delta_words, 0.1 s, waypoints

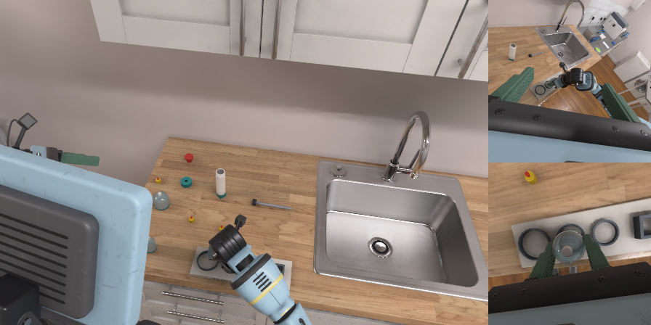R -15 972 581, 4 93 36, 99 1 -12, 46. L -289 560 532, 86 41 29, 44 -33 -84, 110. Base. Camera 1040, 2 70 71, 100 -2 0

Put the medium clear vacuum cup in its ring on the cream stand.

R down 11 away 6 tipaway 0 close 8 L right 0 tipaway 0
